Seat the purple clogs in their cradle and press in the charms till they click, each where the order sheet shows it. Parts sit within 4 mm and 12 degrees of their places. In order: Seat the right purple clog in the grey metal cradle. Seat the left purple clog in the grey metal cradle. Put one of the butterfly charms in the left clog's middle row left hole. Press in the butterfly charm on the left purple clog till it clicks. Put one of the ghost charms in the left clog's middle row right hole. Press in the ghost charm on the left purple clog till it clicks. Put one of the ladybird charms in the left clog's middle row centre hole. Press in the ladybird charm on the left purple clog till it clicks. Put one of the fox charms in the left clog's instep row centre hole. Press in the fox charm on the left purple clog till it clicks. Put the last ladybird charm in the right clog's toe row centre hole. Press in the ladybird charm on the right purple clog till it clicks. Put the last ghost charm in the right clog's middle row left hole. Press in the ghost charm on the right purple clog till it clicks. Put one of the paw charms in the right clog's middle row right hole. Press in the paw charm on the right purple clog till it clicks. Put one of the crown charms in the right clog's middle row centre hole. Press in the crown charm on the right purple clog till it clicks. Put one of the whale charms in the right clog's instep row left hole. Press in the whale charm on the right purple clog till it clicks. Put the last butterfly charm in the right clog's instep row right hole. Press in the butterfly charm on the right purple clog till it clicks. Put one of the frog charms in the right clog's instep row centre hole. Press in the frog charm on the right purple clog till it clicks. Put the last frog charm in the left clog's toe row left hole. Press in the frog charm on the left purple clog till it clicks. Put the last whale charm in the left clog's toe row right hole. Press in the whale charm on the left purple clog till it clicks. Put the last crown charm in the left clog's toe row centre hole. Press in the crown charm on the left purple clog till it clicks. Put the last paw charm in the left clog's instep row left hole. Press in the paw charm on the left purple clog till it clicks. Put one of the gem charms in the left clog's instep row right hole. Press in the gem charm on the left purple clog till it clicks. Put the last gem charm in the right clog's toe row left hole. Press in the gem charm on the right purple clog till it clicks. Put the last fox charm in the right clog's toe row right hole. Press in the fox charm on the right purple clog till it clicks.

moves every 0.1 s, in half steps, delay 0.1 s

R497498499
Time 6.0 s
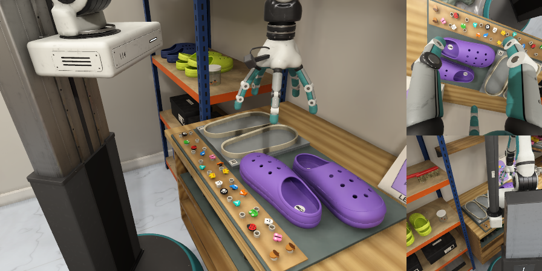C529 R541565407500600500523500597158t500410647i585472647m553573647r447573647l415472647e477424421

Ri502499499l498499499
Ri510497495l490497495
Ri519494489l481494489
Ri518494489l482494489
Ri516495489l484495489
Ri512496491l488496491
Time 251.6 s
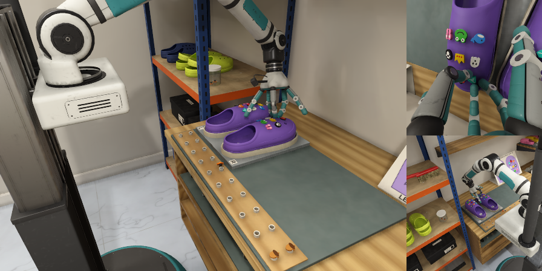C529 R562608479503593463536533587022t500480646i601467639m511514647r489515647l401467640e488489463

Ri508497494l491497493
Ri509497493m500501500r500501500l490497493
Ri506498495l492498494
Ri504499496
hold
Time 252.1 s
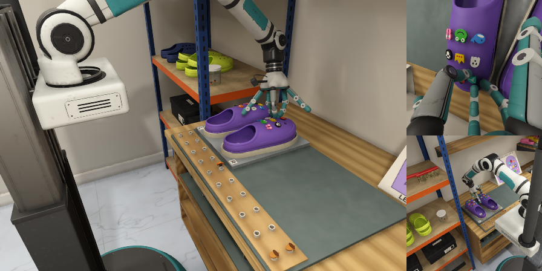C529 R562608479503593463536533587024t500480646i610464631m512516647r488516647l389464631e488489463

Ri502500498l497499497
hold
Ri502499498
R500496496502510500500i502499498
R505496492506528501500
R507498493506530499500i504499496
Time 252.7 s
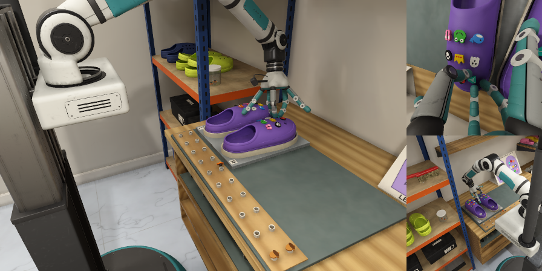C529 R562607479501593464541532585024t500480646i609464633m512516647r488516647l389464631e488489462

hold
R498498498502504500500
hold
R498498496500500500500
hold
Rt500501500m499499500r501498500l498499498
Rt500504500m497496500r503495500
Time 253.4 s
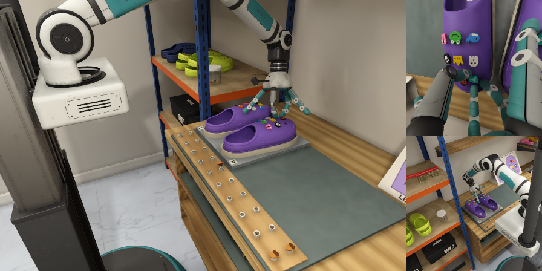C529 R563608479497594466550530581024t500480646i609465632m512516647r488516647l389464631e490490461

hold
Rt500504501m497496500r504495500
Rt500504500m497497499
Rt500501499m499499499r501498499
R498500498t500502498i502499498m498498498r502498497l502501501
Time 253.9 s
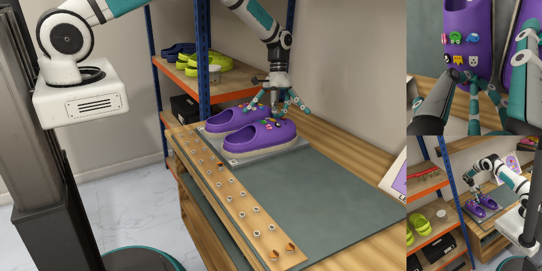C529 R563607479497594466550530581014t500484647i609465632m509512647r491512648l388463630e490490461

Ri500500499l503501503
Ri499500500m499499499r502498498l503501503
hold
hold
R498498498501472510500i503499498l501500501
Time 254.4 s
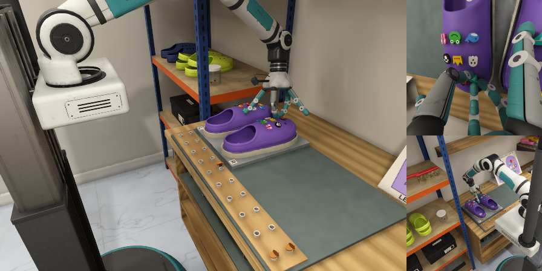C529 R563608479497594466550531581014t500484646i605466636m509512646r491512646l391465633e490490461

R498498498502444520500
R498498498502434524500
R498498498502438522500
R498498498501462512500
R498498498502486504500
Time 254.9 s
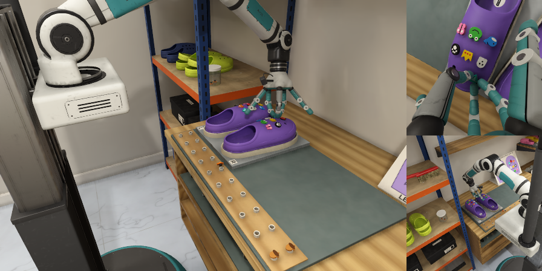C529 R563608479497594466505534594014t500484646i608465634m509512646r491512646l392465634e490491461

hold
hold
R500498498500508498500
R500498498498514496500
R498498498498510496500
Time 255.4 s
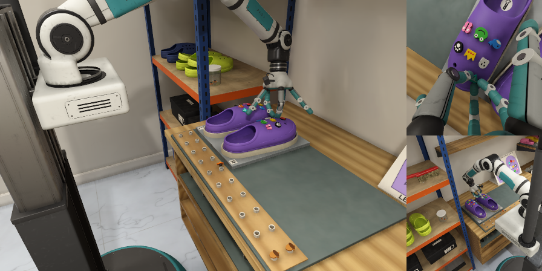C529 R563608479497594466501534594014t500484646i608465634m509512646r491512646l392465634e490490461

R498498498
hold
hold
Rr501499500
Rt500499500m500499500r500499500
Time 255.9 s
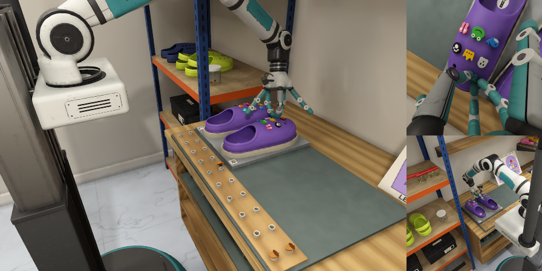C529 R563608479497594466506534594014t500484646i608465634m509512646r491512646l392465634e490491461

Rm500501500r500501500
Rt500499500m501501500r500501499
Rt500499500m501502500r499501500
Rt500498500r499502500
Rt500497500i501500499m502503500r497503500l499500499
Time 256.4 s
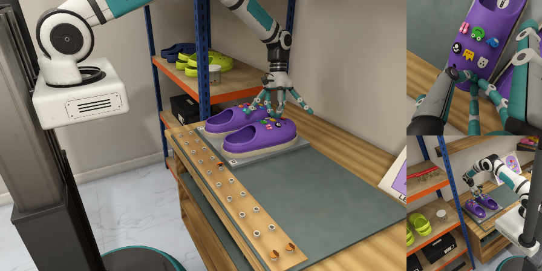C529 R563608479497594466505534594016t500483646i608465634m510513646r491513646l392465634e490491461

Rt500498500i503499497m502503500r498503500l497499497
Ri504499497l496499496
Ri504499497l496499497
hold
Ri501500499l496499496
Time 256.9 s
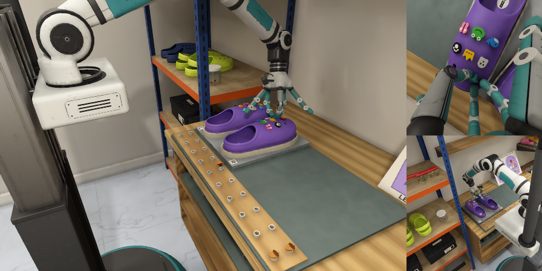C529 R563608479497594466505534594023t500480646i612464630m512516646r488516646l392465634e490491461

Rl497499497
hold
hold
R500486504
R499478512
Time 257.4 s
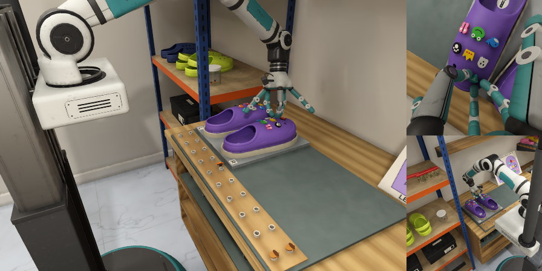C529 R563608479497594466505534594024t500480646i613464629m512516646r488516646l388464630e490491461

R498488518
R498506520
R499514510
R498512498
R499510492
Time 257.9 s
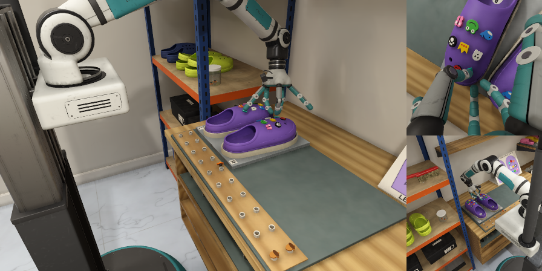C529 R563607483497594466505534594024t500480646i613464629m512516646r488516646l388464630e489492463

R497514490
R497520490502500500500
R495524489t500497502
hold
Rt500495504
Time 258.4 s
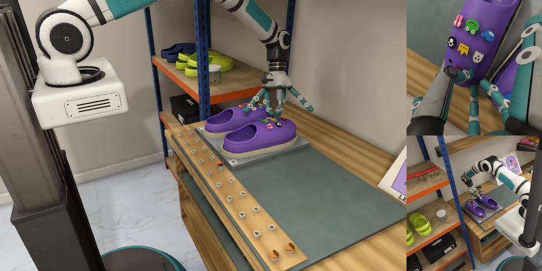C529 R563608482498594466505534594022t500483644i613464629m512516646r488516646l388464630e490493463

hold
R493522491t500494504
Rt500494504
R493520491t500492504m501501500r499502500
R493508493t500491504
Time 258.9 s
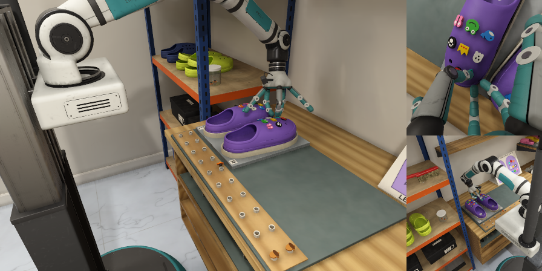C529 R563608483498594465505535594022t500482645i613464629m512516646r488516646l388464630e490493463

R491490493502504500500t500490505
R480462482503520494500
R465440470503538486500t500493503
R446440454506552481500t500502498
R436458441510562479500t500505497
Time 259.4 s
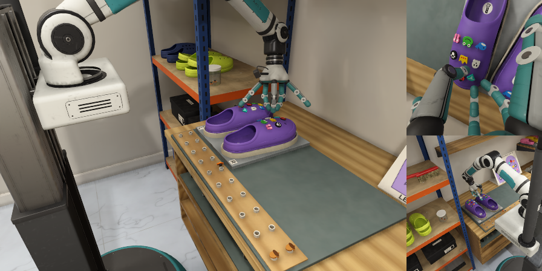C529 R558600479498594467526532591031t500472650i613464629m513517646r487518647l388464630e487484461

R436474435514568479500t500505497
R438482435516572482500t500503499
R440484438518576484500
R442484440520578484500
R444484442519578488500
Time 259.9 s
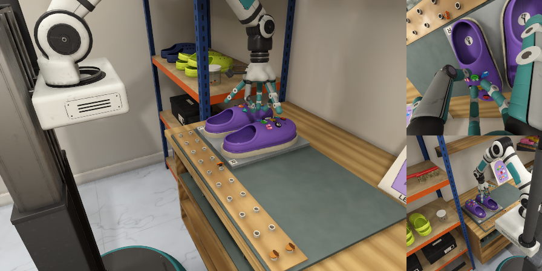C529 R541594463499598483582511556027t500478647i613464629m513517646r487518647l388464630e476462448

R444484442519580490500
R444486442517582494500
R444486442515582495500
R445486444508582497500
R443486444504582498500
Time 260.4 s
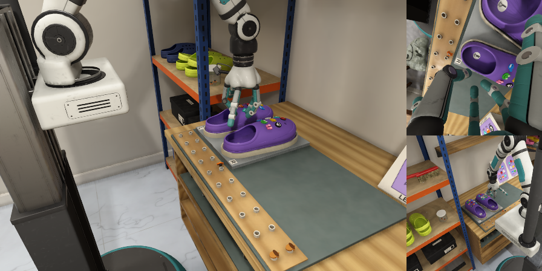C529 R526590448500600499599499484027t500478647i613464629m513517646r487518647l388464630e464449435

R441492444502580500500
R441502444502580502500
R447524448500580502500
R456548455498578500500
R471570469500574500500
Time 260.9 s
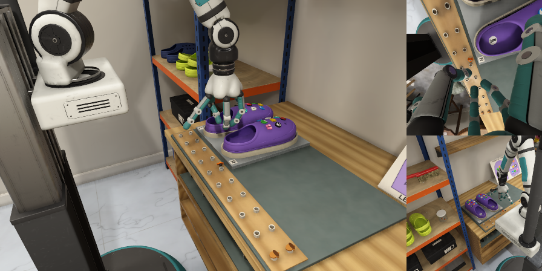C529 R511592434500600500560500420027t500478647i613464629m513517646r487518647l388464630e456444428

R483584484500570500500
R493588493500564500500
R498582498500552500500
R498562498500534500500
R498540500500518500500
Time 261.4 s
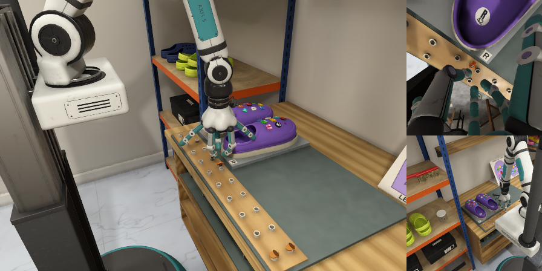C529 R508615430499600500506500400027t500478647i613464629m513517646r487518647l388464629e473455427

R498518500
R500504500500502498500
hold
hold
R498506496
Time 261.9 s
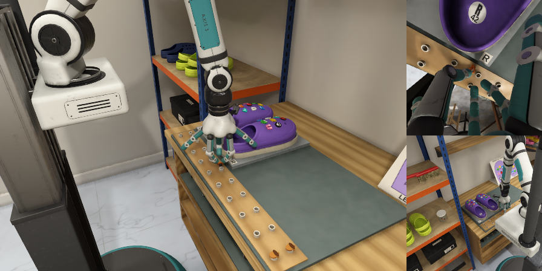C529 R508618431500600500501500400027t500478647i613464629m513517646r487518647l388464629e477459428

R498516496
R498520496
R501516494
R499508490
R501502488
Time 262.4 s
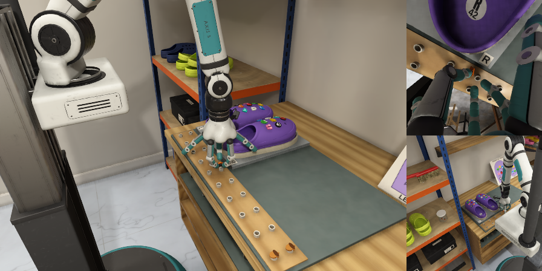C529 R508623430500600500501500400027t500478647i613464629m513517646r487518647l388464629e480462428

R501500488
R501500488
R499500488
R499502488
R501502488
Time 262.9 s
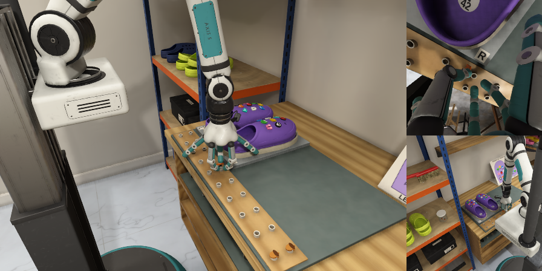C529 R509623427500600500501500400027t500478647i613464629m513517646r487518647l388464629e481462426

R501500490
R499498494
hold
hold
R500484500500498500500
R500464500500494500500
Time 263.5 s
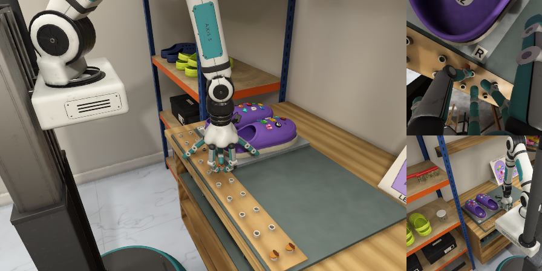C529 R509623425500600500501500400027t500478647i613464629m513517646r487518647l388464629e481463424

R498446500500470500500
R498434500500444500500
R500430502500424500500
R499432506500412500500
R499438508500408500500
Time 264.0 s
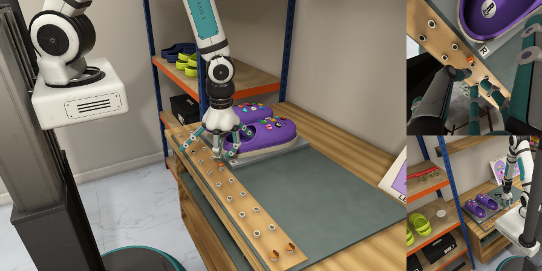C529 R509607426500600500546500411027t500478647i613464629m513517646r487518647l388464629e467450425

R501442510500406500500
R500452516500404500500
R500470520500404500500
R500506516500404502500
R501540508500404500500
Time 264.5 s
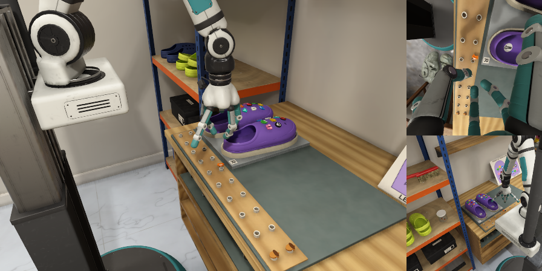C529 R510596429500600500596500471027t500478647i613464629m513517646r487518647l388464629e458445426

R500562502500406500500
R500566498500410500500
R500568498500420500500
R498568498500434500500
R496556500500462498500
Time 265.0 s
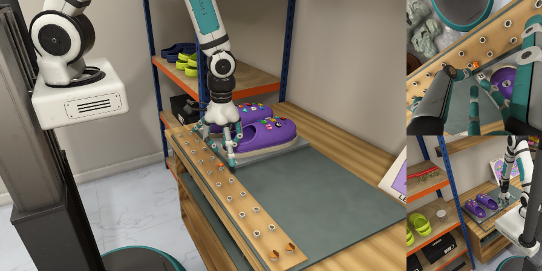C529 R510611431500600500585500553027t500478647i613464629m513517646r487518647l388464629e472454427

R498540500500486498500
R498520498
hold
hold
R498498500
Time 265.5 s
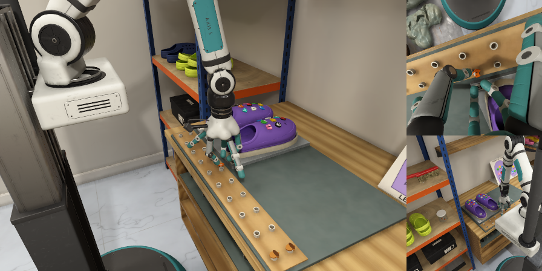C529 R510620430500600500574500567027t500478647i613464629m513517646r487518647l388464629e479461428

hold
hold
R498484498t500501500m499500500r500499500
R498472500500498500500
R498478502500486500500
R498494502500476500500
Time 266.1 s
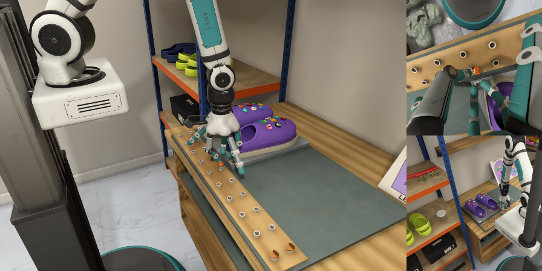C529 R510617431500600500573500568026t500479647i613464629m512517646r487517647l388464629e477458428

R500512500500482500500
R500524500500492500500
R498518500
hold
hold
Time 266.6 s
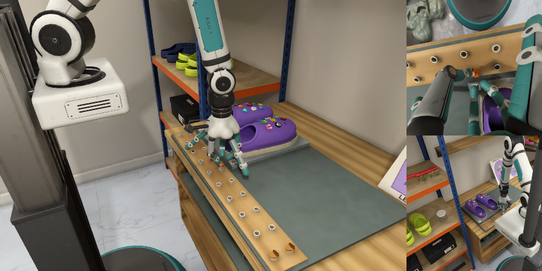C529 R510620431500600500565500576026t500479647i613464629m512517646r487517646l388464629e479461429

R496504500
R496510502
R496518502
R496522502
R496520500
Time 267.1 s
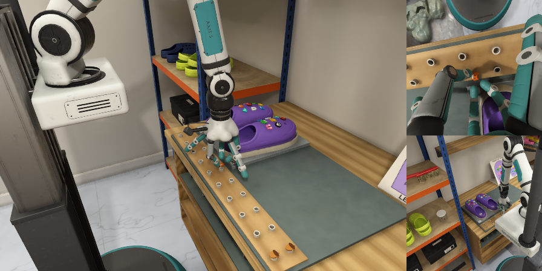C529 R509623432500600500565500576026t500479647i613464629m512517646r487517646l388464629e481462429

R498514500
hold
R496504498r499502501
Rr499503502
Rr498503502
Rt500502500m499499500r499502502
Rt500505500m498496500r501498502
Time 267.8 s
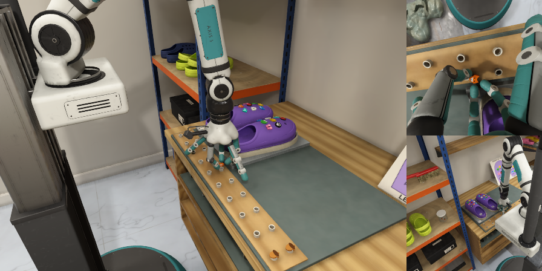C529 R510625432501600500565500576024t500479647i613464629m512517646r489515645l388464629e483464429

Rt500506500r503495501
Rt500506500m497496500r502497501
Rt500506499m497496500r503496500
Rt500502499m498498500r501499500
Rt500505497i498500501m499498498r503497498l502500501
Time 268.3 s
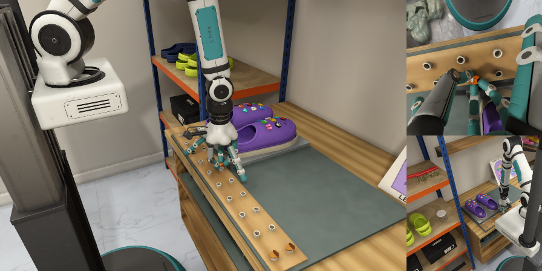C529 R509626432500600500565500576016t500484648i613464629m510513647r491513648l388464629e483465429

Ri496501503l504501504
Ri494502505l505502505
R500498500t500504498i496501503r501498498l505502504
R500496500i497501503l502501502
R496496504i497501503l501500500
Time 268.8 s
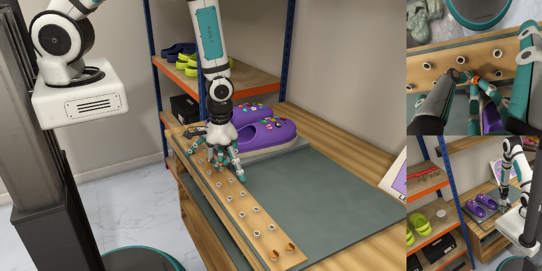C529 R509626432500600500565500576016t500484647i607465634m510513646r491512647l393465635e483465429

R491496507l502501501
R489500507i497501502l502500501
R492502503i499500500l502501502
R494502499
Ri500501500
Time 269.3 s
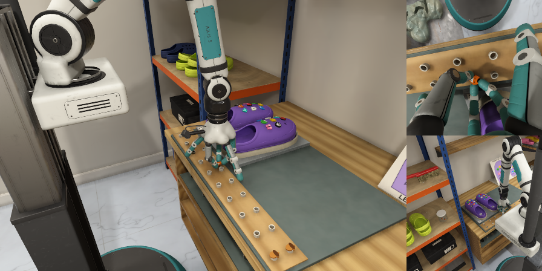C529 R507626433500600500565500576016t500484647i604466636m510513646r491512646l395466636e483464430

R498500498
R498500498
hold
hold
Rt500502499m499499499r501499499
Rt500499500m500499500r500499500
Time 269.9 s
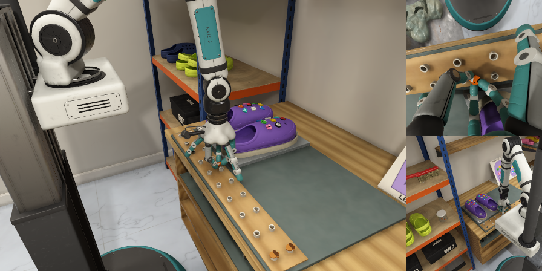C529 R507626433500600500565500576016t500484647i604467637m510513646r491512646l396467637e483465430

Rm501500500r500501500
Rt500499500m501501500r499501500
Rt500499500
Rt500499500m501502500r499501500
Rt500496500m502503500r498503500
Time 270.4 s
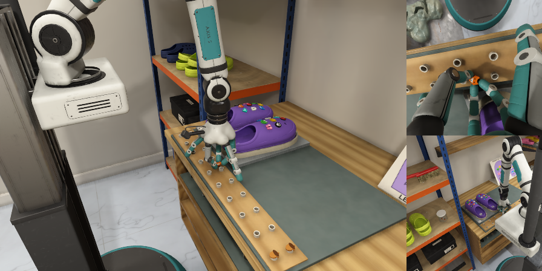C529 R507626433500600500565500576018t500483647i604467637m511514646r490513647l396467637e483465430

Ri504498497l496499497
Ri507497495l494498495
Rt500499499i507497494l493498494
R498498498i505498496l495498495
Ri503499497r500501500
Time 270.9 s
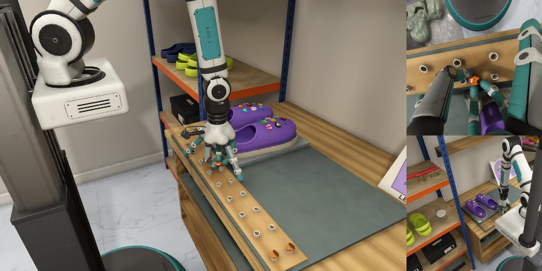C529 R507626433500600500565500576025t500479647i610465632m512517646r488516647l391465633e483465430

Rl498499498
R500496498
hold
hold
hold
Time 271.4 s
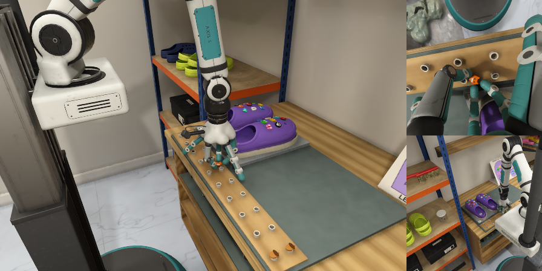C529 R507626433500600500565500576026t500479646i612464629m513517646r488517647l387464629e482464430

R498484500
R500468498
R502458496500502500500
R503458494500506500500
R503486494
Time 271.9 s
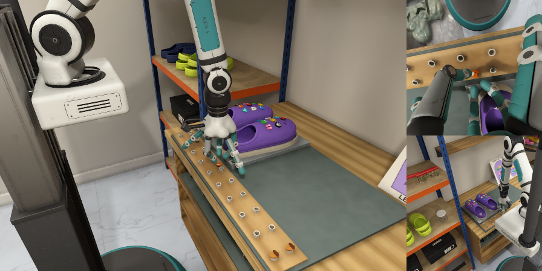C529 R508619432500600500566500575026t500479646i613464629m513517646r488517647l387464629e478460430

R500514496
R500518498
hold
hold
hold
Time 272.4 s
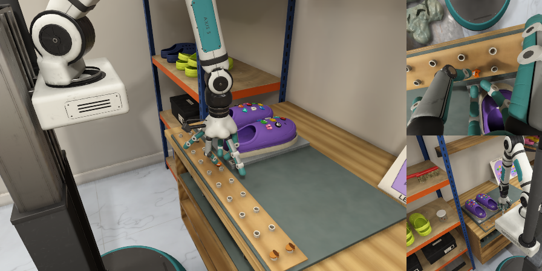C529 R508620432500600500567500574026t500479646i613464629m513517646r488517647l387464629e479460429

R496508502
R493518505
R494524503
R496522502
R496514500
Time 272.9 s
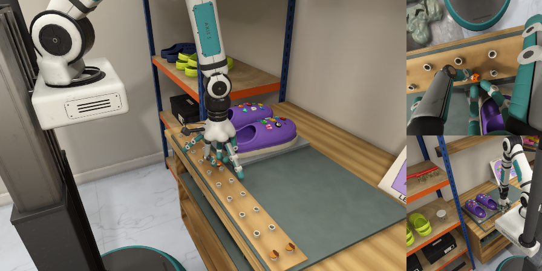C529 R507624433500600500567500574026t500479646i613464629m513517646r488517647l387464629e481463430

hold
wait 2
Rt500501500m499499500r501498500
Rt500505500m497497500r503496500
Rt500508500m495494500r503496500
Rt500504500m497497500r503496500
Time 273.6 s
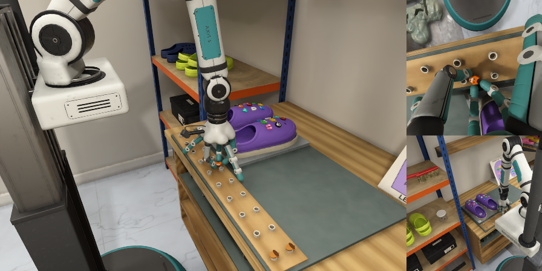C529 R507626433500600500567500574023t500480646i613464629m512516646r489516647l387464629e482464430

Rt500505500m497496500r503495500
Rt500502499m499499499r501498499
R498496498t500504497i496501504m498497498r502497497l504501504
R498484498t500504497i494502505l506502505
R502466500500502500500i494502505l506502505
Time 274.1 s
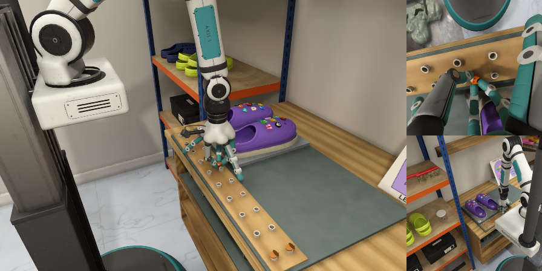C529 R507625433500600500567500574015t500484647i612464630m509513647r491513647l388464630e482464430

R510436505500510500500i495502504m499498499l505501504
R523416510500520500500i494502505l506502504
R550418521500532500500
R577436532502542500500
R592458540502550500500i499500500l502501502
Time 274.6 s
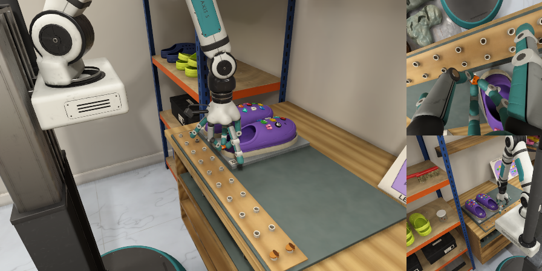C529 R513609435500600500577500563015t500485646i603467637m509513646r491513646l398467637e471454430

R596472542500554502500
R596480542503554508500
R594482540506554517500i498501501r502498499l502500501
R593482536510552525500l501500500
R589482535513550531500
